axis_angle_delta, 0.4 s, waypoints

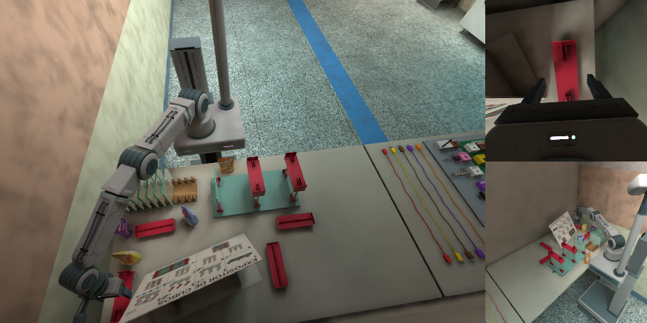R 751 -328 930, 21 -1 -98, -4 -100 0, 82. Base. Camera 815 121 1825, -52 7 -85, 14 99 -1

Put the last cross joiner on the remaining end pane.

position: -0.2 0.0 -5.4; rotation: -0.20 -0.27 0.94 0.1
